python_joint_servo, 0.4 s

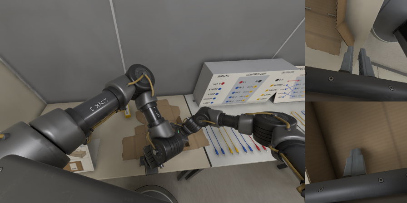R joints 68 15 -109 79 -44 1 43, 471 -30 814, -12 41 -90, 95 30 1, 0. L joints 84 -13 -126 124 -75 -16 161, 278 86 899, 5 22 -97, -92 -38 -14, 13. Torso joints 850. Base. Camera 128 19 1544, 65 16 -74, 23 -97 0
right.servo_j([1.186, 0.266, -1.896, 1.383, -0.760, 0.024, 0.755])
right.gripper.move(0.000)
left.servo_j([1.474, -0.235, -2.204, 2.163, -1.301, -0.287, 2.804])
left.gripper.move(0.013)
torso.move(0.850)
base.move(0.000, 0.000, 0.000)

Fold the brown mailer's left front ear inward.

right.servo_j([1.204, 0.124, -1.942, 1.272, -0.834, 0.025, 0.730])
left.servo_j([1.315, -0.084, -2.272, 2.057, -1.155, -0.509, 2.420])
